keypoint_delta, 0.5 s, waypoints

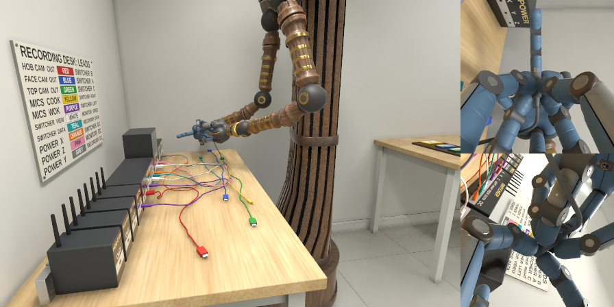R -187 271 1526, -8 -7 -99, -13 -99 8, 6, tips 0 -13 162, 116 0 177, -1 13 162, -116 0 176. L -161 266 1525, -81 14 57, -48 -70 -52, 9, tips 0 12 178, 13 0 176, 2 -16 179, -15 3 178. Base. Camera 436, -1 25 97, 100 3 0

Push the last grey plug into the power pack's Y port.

R500500500502509499499491500t500494500i502500499m500506500r498500499 L499500500505506506497494496t500495497i495500497m498511494r509497495 B500500500
